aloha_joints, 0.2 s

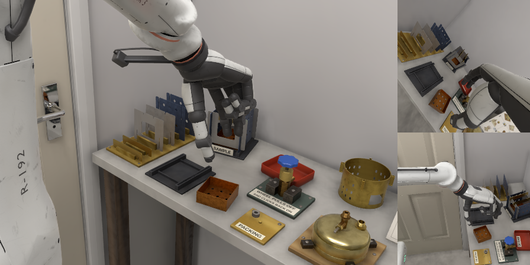R joints -29 -2 118 -49 41 21, 567 181 136, 9 -29 -95, 96 29 0, 97, tips 21 7 177, 33 126 178, 9 126 178, -14 57 94, -31 56 85. Torso joints 349. Base. Camera -27 -287 523, 67 59 -45, 68 -73 5
[-0.498, -0.039, 2.053, -0.850, 0.720, 0.358, 0.71, 0.021, 0.007, 0.177, 0.033, 0.126, 0.178, 0.009, 0.126, 0.178, -0.014, 0.057, 0.094, -0.031, 0.056, 0.085, 0.349, 0.000, 0.000, 0.000]

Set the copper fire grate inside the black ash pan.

[-0.497, -0.043, 2.044, -0.841, 0.732, 0.339, 0.72, 0.022, 0.007, 0.176, 0.033, 0.125, 0.178, 0.009, 0.126, 0.178, -0.014, 0.058, 0.094, -0.030, 0.056, 0.085, 0.323, 0.000, 0.000, 0.000]
